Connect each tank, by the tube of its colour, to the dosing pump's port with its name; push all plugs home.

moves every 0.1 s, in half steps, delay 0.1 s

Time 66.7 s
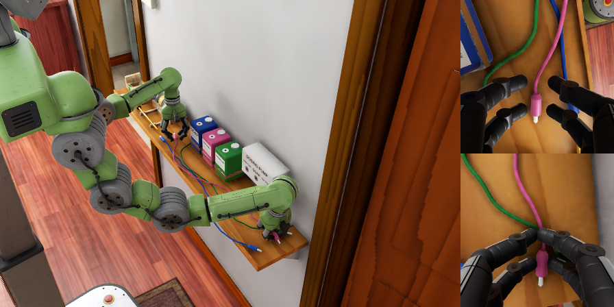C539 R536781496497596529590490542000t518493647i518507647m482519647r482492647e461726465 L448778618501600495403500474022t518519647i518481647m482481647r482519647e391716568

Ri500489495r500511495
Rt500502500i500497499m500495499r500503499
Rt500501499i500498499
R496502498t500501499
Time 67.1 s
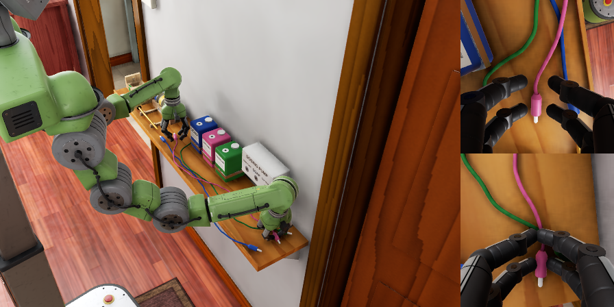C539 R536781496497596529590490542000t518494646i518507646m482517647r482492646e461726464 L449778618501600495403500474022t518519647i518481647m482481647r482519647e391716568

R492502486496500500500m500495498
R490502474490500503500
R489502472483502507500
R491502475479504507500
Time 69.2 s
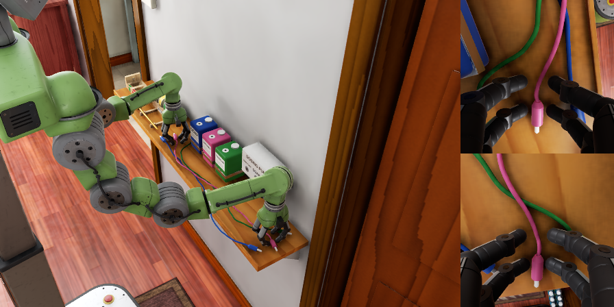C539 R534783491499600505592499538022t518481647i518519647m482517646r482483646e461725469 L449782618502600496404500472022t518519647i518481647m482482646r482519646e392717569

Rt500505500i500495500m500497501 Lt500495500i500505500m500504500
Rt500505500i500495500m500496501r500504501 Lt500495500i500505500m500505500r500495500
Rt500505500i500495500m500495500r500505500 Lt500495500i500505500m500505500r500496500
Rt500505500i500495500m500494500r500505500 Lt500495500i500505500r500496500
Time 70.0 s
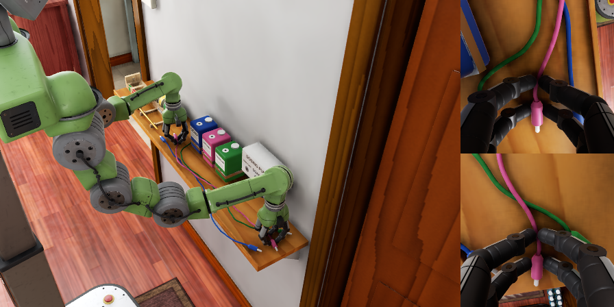C539 R535782491499600504592499539000t518492647i518508647m482513647r482486647e461725469 L449782618502600496404501472001t518508647i518491648m482486647r482514647e392717569

Rt500507499i500492499 Lt500493499i500508498
Rt500508496i500488494m500489496r500510496 Lt500491496i500513494m500510497r500490497
Rt500522487i500469481m500470485r500529485 Lt500478487i500532481m500528486r500471486
Rt500533476i500455464m500456470r500543470 Lt500467477i500546464m500542472r500457471
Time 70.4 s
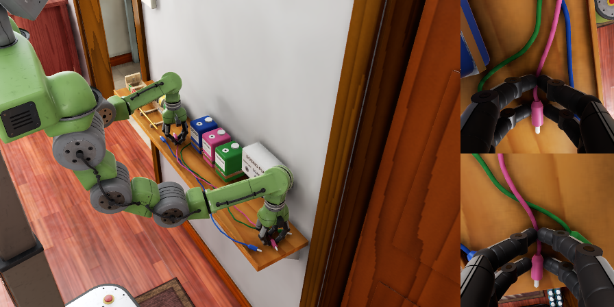C539 R535782491499600505592499538000t519494648i518508648m482513647r482486647e461725469 L449782618502600496404501472000t518506648i518492648m482487646r482514646e392717569

Rt500536474i500452459m500454465r500546466 Lt500465474i500549459m500544468r500455467
Ri500453460 Li500548459
hold
Rm500455466
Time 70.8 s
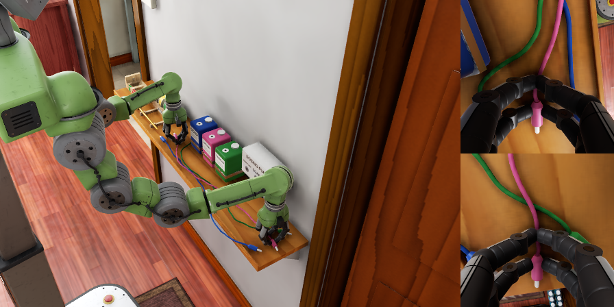C539 R535783491499600505592499538000t519495647i518506647m482511646r482488646e461725469 L449782618502600495404501472000t519503646i518494647m482489645r482511645e392717569

Li500547460
R495502499 L494506497
R491482496 L488484495
R488458495500498500500 L483458491497500499500
R485450497500484500500 L489440488489492488500
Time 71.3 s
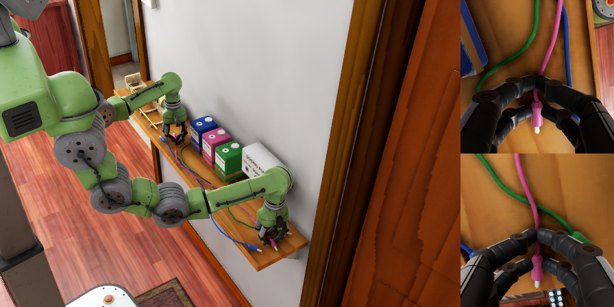C539 R534781491498600505592500538000t519495647i518506647m482511646r482488646e460725468 L448781618501600495404500472000t519503646i518494647m482489645r482511646e391717568

R479456500501468502500 L495440482480484477500
R477462504501458502500 L501442478474480471500
R476466507500454500500 L508444477470478469500
R475468509500452500500 L514444476469478467500
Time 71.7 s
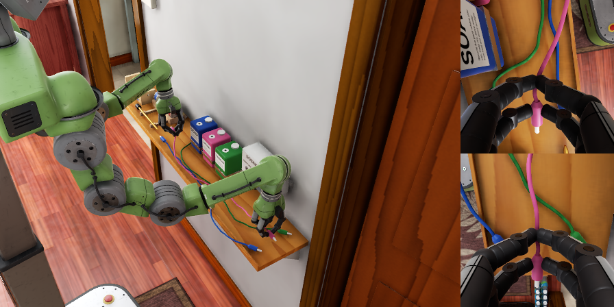C539 R530771491497600505582499557000t519495647i518506647m482511646r482488646e458723468 L448768614517597484408510462000t519503646i518494647m482489645r482511646e385715567

R475468509499452503500 L517444474469478467500
R476468507499454503500 L519446473469478467500e476502498
R477468508500454500500i500454461 L521446472469478467500
R478470510500454500500 L524448473470478469500
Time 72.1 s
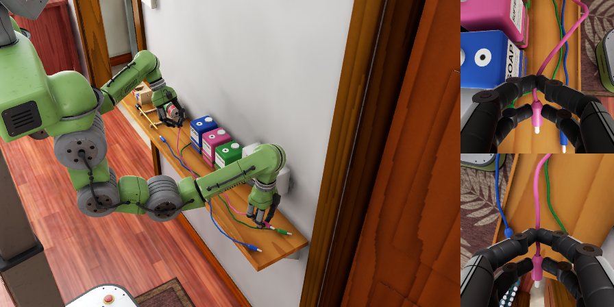C539 R525763493496600503557500582000t519495648i518506647m482511646r482488646e456719469 L453755608544584469420521444000t519503646i518494647m482489645r482511646e379714567

R478472510501452502500 L525450472472478468500
R483476510501452502500 L528456472471478466500
R484478512500454500500 L530466471471478466500
R486478515498454501500 L534474471472478468500
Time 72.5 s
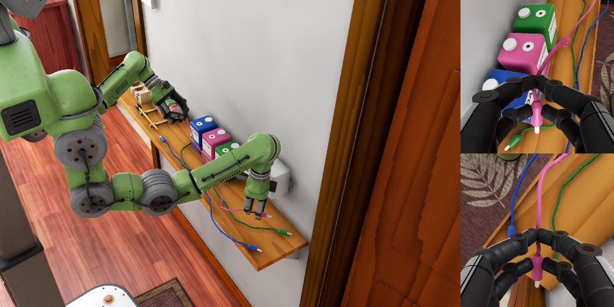C539 R521757495495600502524499597000t519494648i518505647m482511646r482488646e453714470 L459743602568563462437525427000t519503646i518494647m482489645r482511646e373717563

R485478518498454501500 L539482471472480468500
R489482520501452502500 L543490471471480466500
R492486523501452502500 L543498471471478466500
R495490524500454500500 L546506471471476466500
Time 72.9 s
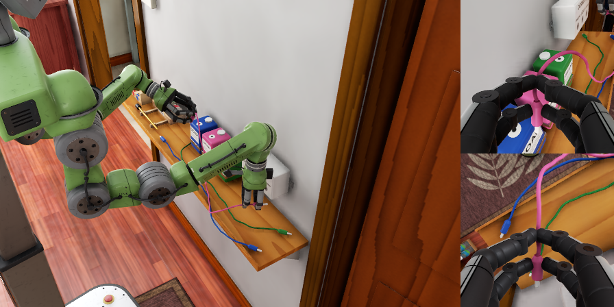C539 R518752499494600499488500599000t519494648i518505647m482511646r482488646e452709471 L469737596586536464455521413000t519503646i518494647m482489645r482511646e369723556

R498494524500454500500 L549510469471478466500
R498496524500454500500 L551510468472478468500
R498496524500456500500 L546512471473478469500
R499498514502474499500 L527510482485486481500
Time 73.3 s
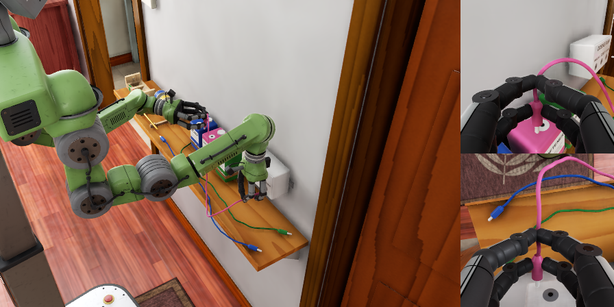C539 R518750505494600497454500589000t519494648i518505647m482511646r482488646e453705474 L480737590597506475474509404000t519503646i518494647m482489645r482511646e367729549

hold
hold
R497500499500500500500 L497502499499500498500
hold
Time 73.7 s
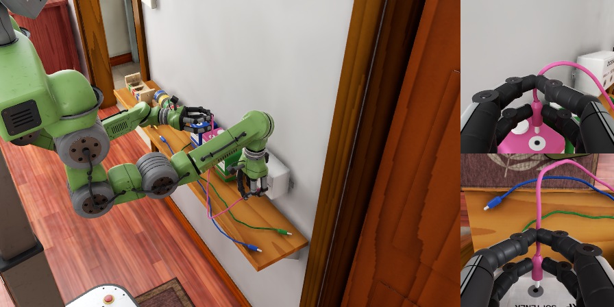C539 R518749507495600497444500583000t519494648i518505647m482511646r482488646e453705475 L484738588598497481481504402000t519503646i518494647m482489645r482511646e367731547

hold
L499502498
hold
hold
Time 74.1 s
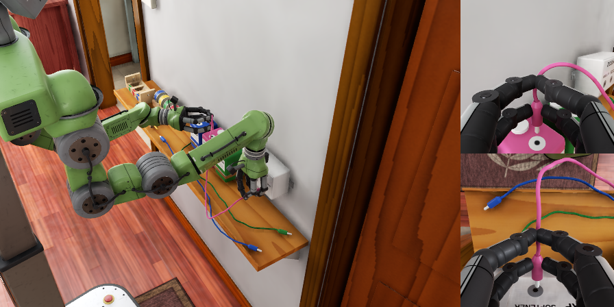C539 R518749507495600497444500583000t519494648i518505647m482511646r482488646e453705475 L484738588598496481481504402000t519503646i518494647m482489645r482511646e367731547

hold
hold
R499502498 L498508501
R502502499498500501500 L500516500
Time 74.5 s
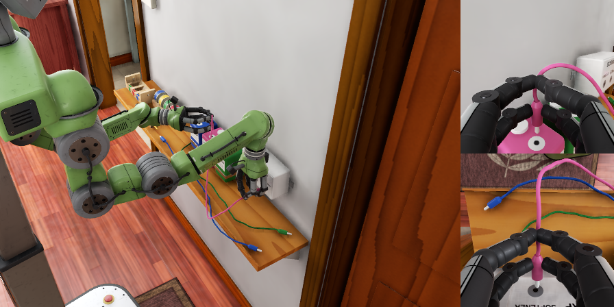C539 R518749507495600497444500583000t519494648i518505647m482511646r482488646e453705475 L484738588598496481481504402000t519503646i518494648m482489645r482511646e367731547

R504500500 L500520500
R503502501 L500520500
R505502501 L498518501
R510500506500502500500 L497516499
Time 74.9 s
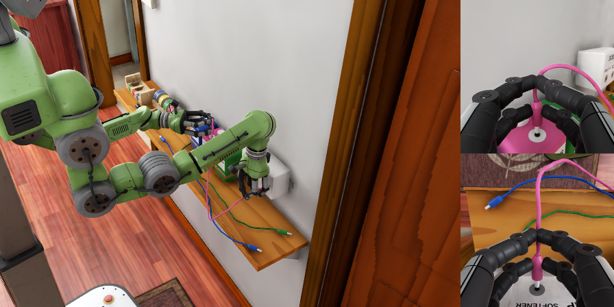C539 R519749507494600496444500583000t519494648i518505647m482511646r482488646e454704476 L484742588598496481481504402000t519503646i518494648m482489645r482511646e368731547

R508500507 L497514499
R508500507 L499514498
R510502506e514486508 L499516498
R511502507 L499520498
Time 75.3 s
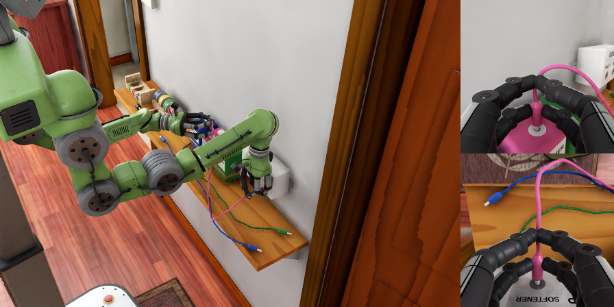C539 R521749508494600496444500583000t519494648i518505647m482511646r482488646e457703477 L484745588598495481481504402000t519503646i518494648m482489645r482511646e368732548

R511502507 L500522500
R517500509 L497526499
R520500511 L497532499
R520502511 L499538498
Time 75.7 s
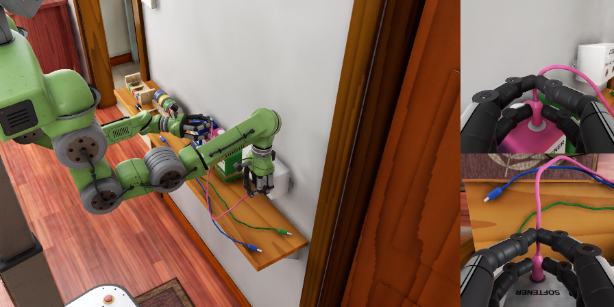C539 R523749509493600496444500583000t519494648i518505647m482511646r482488646e459702478 L484747588598495481481505402000t519503646i518494648m482489645r482511646e369732548

R518500511 L502532499
R518502511
L506528499t499470478i500545463m500540472r500462472
R517502509 L506526499i500546462m500541471r500461471
R506502503 L506510499t499469477i500547461m500541470r500460470
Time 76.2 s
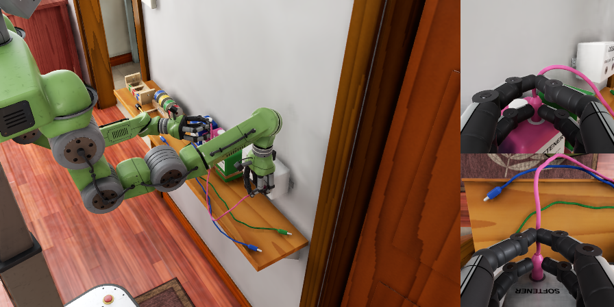C539 R523749509493600496445500583000t519494648i518505647m482511646r482488646e461702479 L483748588598494481481505402000t519503646i518494648m482490645r482509645e369732549

R495502496 L509496499t499468476i500547459m500542468r500459469
R495502496 L507494500
L504494500m500542469r500459469
Lm500541469
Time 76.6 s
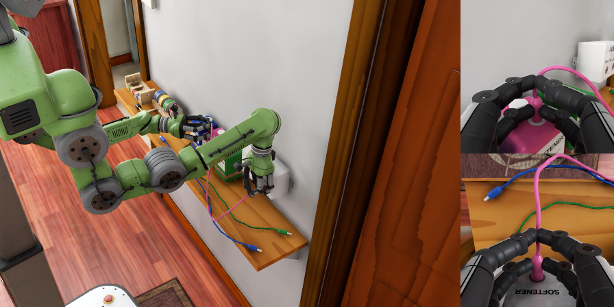C539 R523749509494600496444500583000t519494648i518505647m482511646r482488646e458702478 L483747588598496481481503402000t519503646i518494648m482490645r482509645e368732548

R496502498
hold
Rt500535474i500455462r500544467 L506496499i500547460
R499502498t500525482i500466474m500465477r500535478 L506500499t499478485i500536473m500532480r500469480
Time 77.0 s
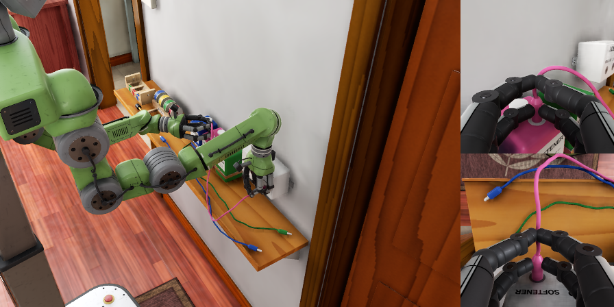C539 R522749509494600496444500583000t519494648i518505647m482511646r482488646e458702478 L483747588598497481481503402000t519503646i518494648m482490645r482509645e368732548

R500502500t500504494i500491492m500487493r500513494 L506504499t499499496i500511492m500510495r500490495
R500502500t500489499i500511499m500506500r500495500 Lt500514500i500490498m500493501r500508501
R499500498t499496500i500506501m500499501r500502501 L502502499t500506501i500495500m500499502r500501502
R493484492t499491501i500512502m500504501r500497501 L475492505t500509502i500490502m500494503r500506503
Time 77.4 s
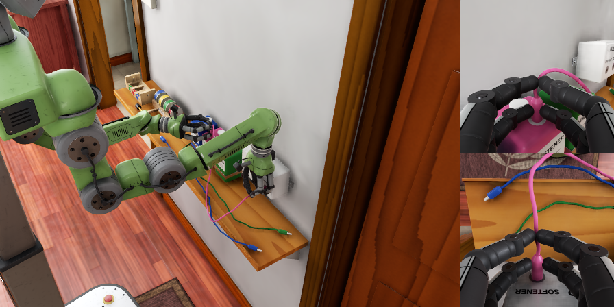C539 R523749509494600496444500583003t519489645i518508644m482514646r482486646e459702478 L483747588598496481481504402003t519510645i518492645m482488645r482512645e368732548

R487468485t500490501i500512502m500509501r500491501 L446480515502502499500t500510501i500489501m500489502r500511502
R484466477502506499500t500487500i500514500m500514499r500486500e491468489 L442482519514510501500t500513500i500486500m500486500r500514500e484502496
R490476474503512501500m500510500r500490500e494474485 L454490524525520504500m500490500r500510500e506492531
R501492474504520502500i500505500e502488487 L464500530533526506500m500495499r500505499e523482552
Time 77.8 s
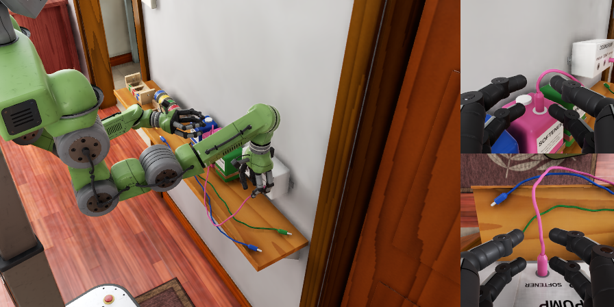C539 R521743505494600497447499585030t518476647i518523647m482523647r482477647e456699476 L474744591597499476476511403029t519523647i518478646m482476647r482524647e365733547

R508504474505528501500m500501500e506498487 L471508530537530509500
R512510472505530501500 L474510531538530510500
R511512471505528501500 L471506530538530510500
R510512469504528500500 L469504530539530508500
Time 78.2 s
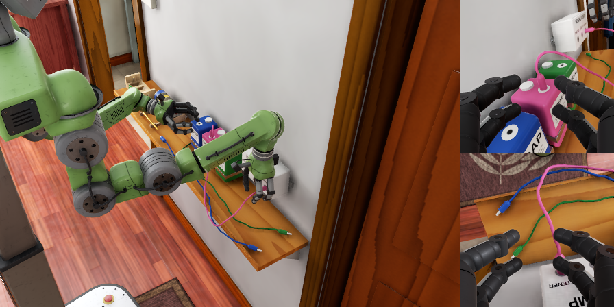C539 R523743500493600502465495594036t518474646i518526647m482526647r482474647e456699472 L467746598589514457455533417036t519526647i518474646m482474646r482526646e369729558

R508512470504530500500 L469506530539530508500
R510512473506530499500 L472508528538530510500
R514516476507530500500 L475508528538530510500
R516520479505528501500 L479510528538530510500
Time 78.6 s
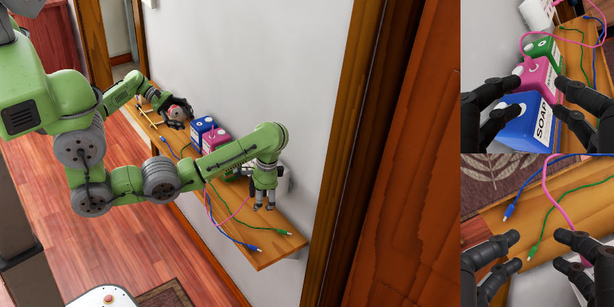C539 R525746494494599508487491599036t518474646i518526647m482526647r482474647e457703469 L460748604577534445436551442036t519526647i518474646m482474646r482526646e374723570

R517524481504528500500 L483512526537530509500
R521530484504528500500 L483512523537530509500
R527538487504526500500 L484514525540530509500
R533544493504522500500 L486526536540528509500
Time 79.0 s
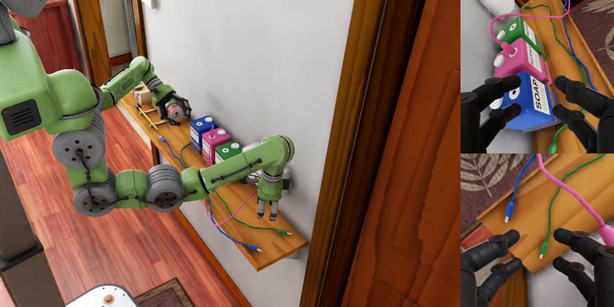C539 R530751491496599513509487599036t518474646i518526647m482526647r482474647e459708466 L456751610561555442423559474036t519526647i518474646m482474646r482526646e379716578

R535550501504520500500 L487538546539528508500
R537552504504518500500 L497548550537530509500
R538552506503518498500 L506556547538530510500
R537552504503518498500 L517558541540528509500
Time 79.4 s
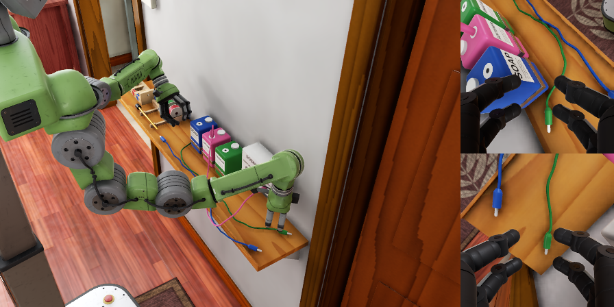C539 R538762491497599517524485596036t518474646i518526647m482526647r482474647e464713466 L454760620544574449418556510036t519526647i518474646m482474646r482526646e385710586

R533548502503518498500 L520554535539526508500
R519530501 L513532518525516504500
R504510500 L505512504510504501500
R497500499501500497500
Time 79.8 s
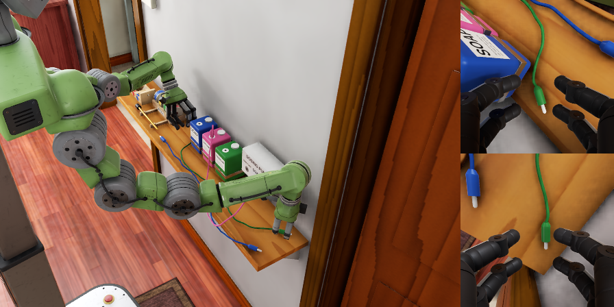C539 R545771492499598518533483593036t518474646i518526647m482526647r482474647e469715466 L457770627533585459419547534036t519526647i518474646m482474646r482526646e392705589

L497500499
R497502502t500502500i500497500m500497500r500504500 L497502499500498500500t500497500i500502500m500502500r500498500
R490512510501500502500t500504500i500495500m500495500r500506500 L503514498500490500500t500495500i500505500m500504500r500496500
R483522519504500502500t500504500i500495500m500495500 L510526497500482500500t500495500m500504500r500496500
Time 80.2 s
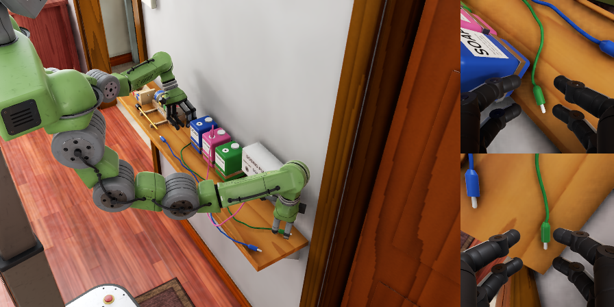C539 R544771492500598519533482593034t518475646i518525647m482525647r482476647e468715466 L458770627534586461418547533033t519524647i518475646m482474646r482526646e392705589

R481528523504498502500t500504500i500495500m500495500r500504500 L510528494500478500500t500496500i500505500m500504500r500496500
R482526522504498502500t500501500i500497499m500497499r500503499 L510526494500480500500m500504500r500496500
R486524520t500505498i500492497m500492497r500509497 L508524493500488500500t500497499i500504499m500504499r500496499
R488524516501500502500t501500500i500499500m500499500r500502500 L506520494t500499500i500501500m500501500r500499500
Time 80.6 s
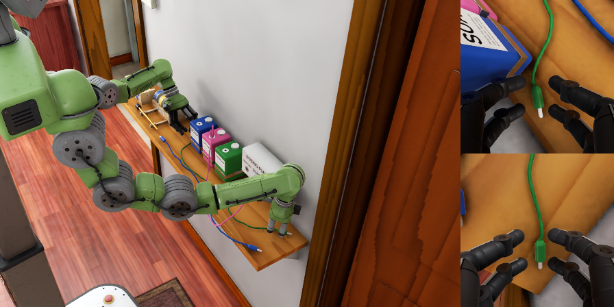C539 R540776497497598521533481593024t518479646i518519646m482519646r482481646e467717467 L460776626538586465414547520023t519519647i518480646m482479646r482521646e391710586

R493526508t500504499i500494499m500495499r500506498 L506518494502498499500t500497499i500503499m500503499r500497499
R496524505t500499501i500501501m500502501r500499501 L505516493t500494498i500508498m500508498r500492498
R497516502t500503501i500497501m500498501r500503501 L503514494t500496501i500503501m500503501r500497501
Ri500498501m500498501 L501508497t500498501i500502501m500502501r500498501
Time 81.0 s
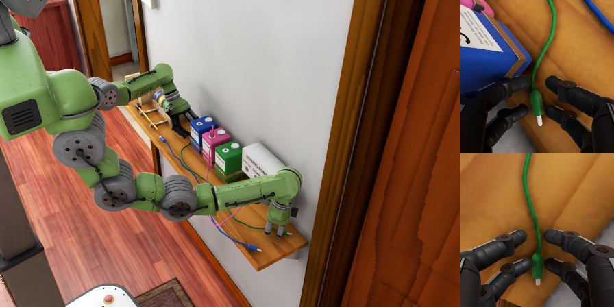C539 R539781499496598521533481593018t519481646i518515646m482516645r482485646e466719468 L462780625539586466414547519013t519514645i518486645m482485645r482516645e392711585

R499502498t500504501i500496501m500497501r500504501 L497504499t500498501i500502501m500502501r500498501
Rt500505500i500495500m500496500r500505500 Lt500495500i500504500m500504500r500497501
Rt500505500i500495500m500495500r500501500 Li500504500m500504500r500497500
R497504499t500506500i500495500m500500499 L497502499t500495500i500504500m500504500r500496500
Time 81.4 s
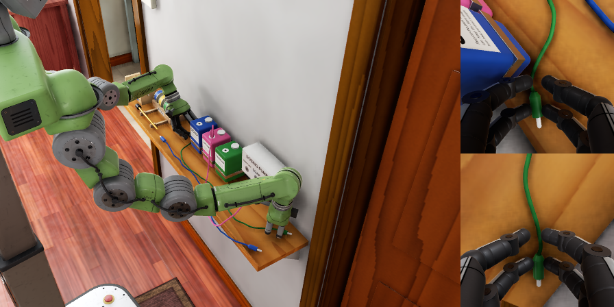C539 R539781499497598521533481593009t519487647i518511647m482514647r482488647e466719468 L462781625539586467414547520007t519511646i518488646m482487646r482513646e392710585

R493502495498498501500t500505500i500495500m500500499 L483502494500494507500t500495500i500504500m500501500r500496500
R485502490497498502500t500505500i500495500 L465500490502488515500t500495500i500505500m500499500r500499500
R481502488496498505500t500501499i500499499m500498499r500502499 L455500486505484520500i500505500r500502500
R480500486496496505500t500504498i500494497m500493498r500507498 L455502486504482523500t500499499i500502499m500504499r500498499
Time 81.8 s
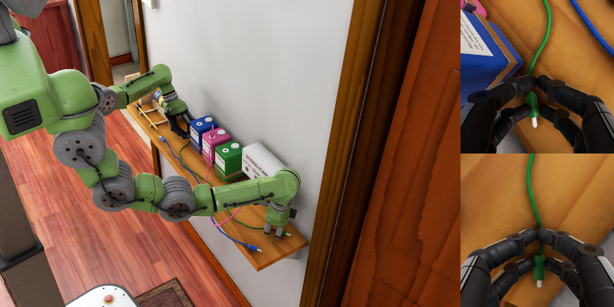C539 R538782498495598520532483593000t519492647i518506647m482515647r482488647e465719468 L457780624535589470410541515000t519506647i518492647m482485647r482510646e390714582

R483500487494494506500t500507496i500489494m500487495r500513495 L466502489503480526500t500496498i500505497m500509497r500494498
R485500490491494505500t500510495i500484492m500483493r500517492 L476504491503478530500t500496498
R489500493490494506500t500504498i500494497m500492497r500507497 L484504493503478530500m500506498r500496499
R489500493489492509500t500501500i500497499m500495499r500504499 L487504494503478530500m500505499
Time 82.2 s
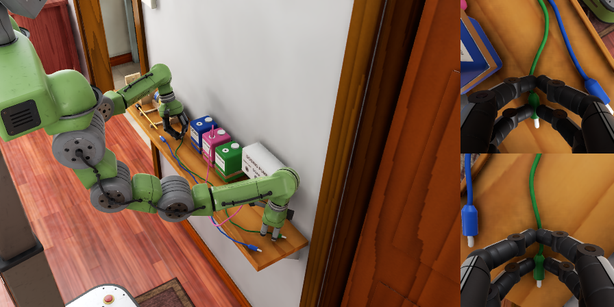C539 R534781495491599514529489595000t519493646i518505646m482514646r482490646e464719468 L451780622521595478402522501000t519505646i518492646m482489646r482507645e388718577

R490500494487492510500i500498499 L487504494504476532500
R490500494487492510500t500501499i500498499r500504498 L487506494505478529500t500497499
Rt500498500i500502500m500497499r500501499 L491508496504486519500t500501499i500501499m500501499r500502500
R496500498t500492500i500509500m500502499r500495499 L494510497t500509500i500493500m500496500r500508501
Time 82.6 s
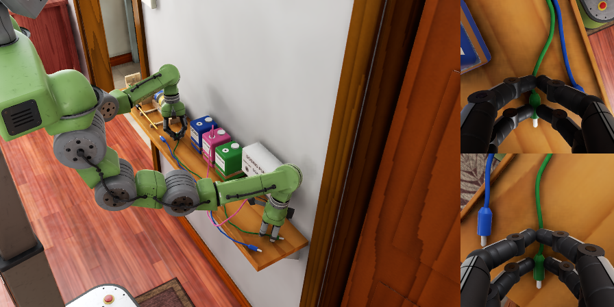C539 R532781493484599505524499597000t519492646i518506646m482514647r482489647e467716470 L449780621504598483401502485000t519505646i518492646m482489646r482507645e392715575

Rt500489501i500513501m500505500r500492500 Lt500514500i500488500m500492500r500512501
Rt500491500i500512501m500506500r500492500 Lm500491501r500511501
Lt500507500m500493501
Lm500497500
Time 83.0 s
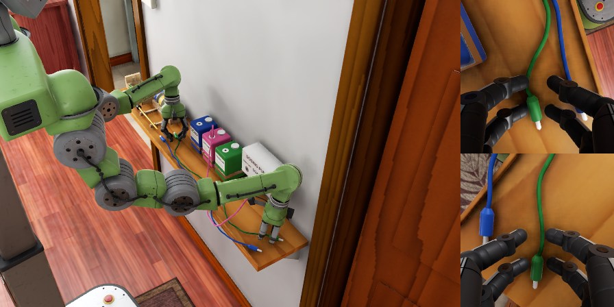C539 R532781493483599505523499597021t519481647i518518647m482519646r482481646e468716470 L448781621503599483401500484021t519519646i518482646m482481646r482518646e393715575

Rt500499500 Lm500499500
Lm500501500
hold
L499500498
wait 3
R498504501497506495500t500501500i500497499m500498500r500502500 L502506496505494501500t500498500i500502500m500502500r500497500
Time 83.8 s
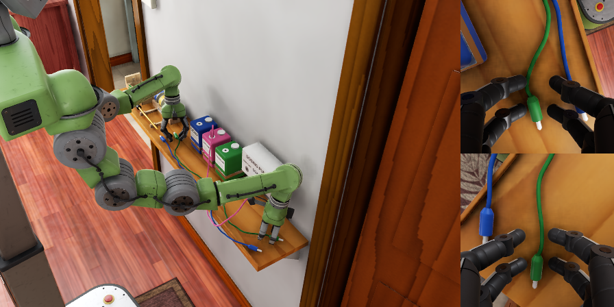C539 R532781493483599505523499597024t519480646i518520647m482520646r482480646e468716470 L448781621503599483401500484024t519520646i518480646m482480646r482520646e393715575

R497508502495512487500t500505499i500491497m500493498r500507498 L506512494513486502500t500494499i500508498m500508498r500492498
R496510500496516484500t500501500i500497500m500498500r500502500 L507512492515484503500t500498500i500502500m500502500r500497500
R497510499497514486500i500502501m500501501r500499501 L505512493515484503500t500501501i500498501m500498501r500502501
R498508501497508490500m500503501r500497501 L503510494t500503501r500505502
